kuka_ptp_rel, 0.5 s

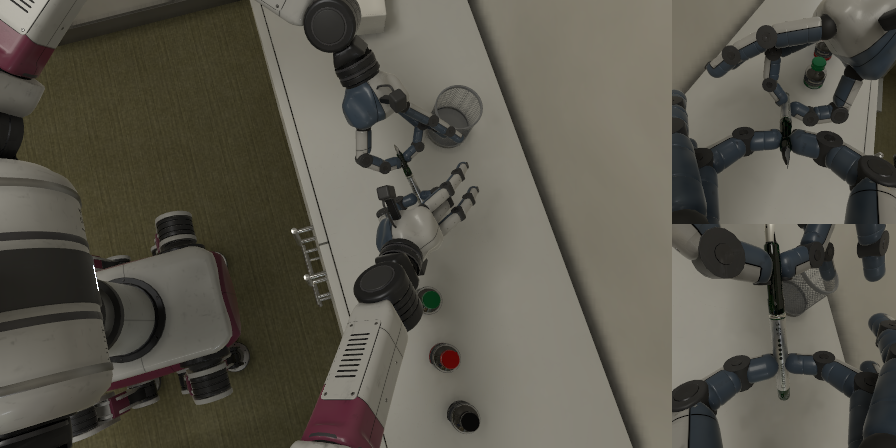R joints 137 17 39 96 -5 -1 -2, 693 16 128, 49 63 -60, 83 -13 54, 4, tips 0 -14 128, 23 77 145, 0 8 130, -23 77 145. L joints 125 39 59 91 -25 -31 29, 674 61 166, 27 -78 -56, -95 -30 -3, 4, tips 0 13 129, 23 -86 142, 0 -9 130, -23 -86 142. Torso joints 153. Camera 505 -141 918, 5 18 -98, 96 -27 0

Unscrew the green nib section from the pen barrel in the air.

R: PTP_REL {A1 0.00, A2 -0.09, A3 -0.01, A4 -0.05, A5 0.03, A6 -0.01, A7 0.03}
R: GRIP(0.0)
L: PTP_REL {A1 8.31, A2 -5.09, A3 -13.97, A4 0.19, A5 23.91, A6 1.54, A7 44.27}
L: GRIP(0.0)
L: SET_index({index_x 0.0, index_y 4.2, index_z 2.0})
L: SET_ring({ring_x 0.0, ring_y 4.2, ring_z 2.1})
